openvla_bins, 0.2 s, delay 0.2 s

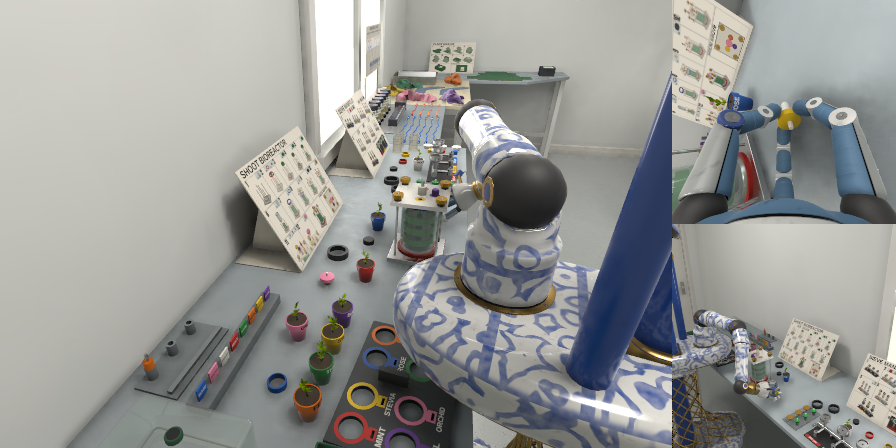R 291 -45 1245, -82 34 46, 50 81 29, 22, tips 0 -13 146, 18 10 146, -20 11 146. Base. Camera 602, -2 -88 -48

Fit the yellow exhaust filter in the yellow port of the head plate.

128 128 128 128 128 128 13 128 128 128 128 128 128 128 128 128 128 128 128
